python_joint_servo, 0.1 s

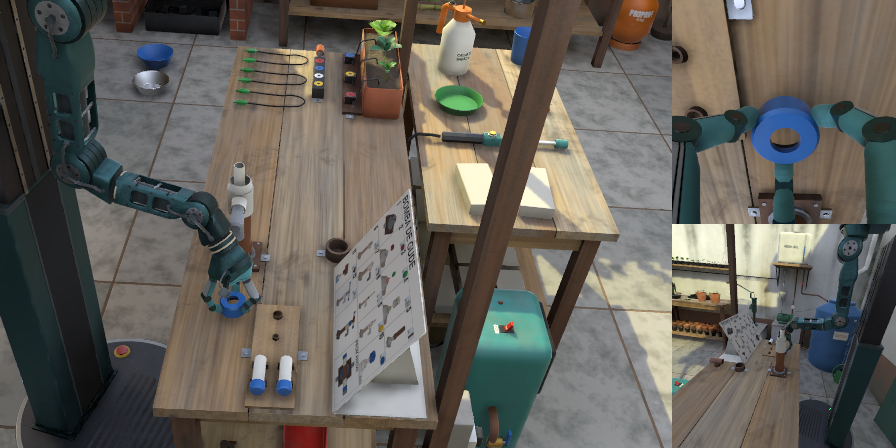R joints -3 -12 95 -18 -44 -152, 374 -6 50, 4 0 -100, -96 27 -3, 51, tips 0 -32 150, 30 17 151, -30 17 151. Torso joints 832. Base. Camera 815 -1048 1253, -16 74 -65, 96 27 7
arm.servo_j([-0.057, -0.211, 1.658, -0.307, -0.764, -2.661])
arm.gripper.move(0.051)
arm.move_thumb(0.000, -0.032, 0.150)
arm.move_index(0.030, 0.017, 0.151)
arm.move_middle(-0.030, 0.017, 0.151)
torso.move(0.832)
base.move(0.000, 0.000, 0.000)

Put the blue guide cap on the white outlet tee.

arm.servo_j([-0.071, -0.219, 1.794, -0.310, -0.789, -2.641])
arm.gripper.move(0.036)
arm.move_thumb(0.000, 0.005, 0.130)
arm.move_index(-0.017, -0.010, 0.116)
arm.move_middle(0.017, -0.010, 0.116)
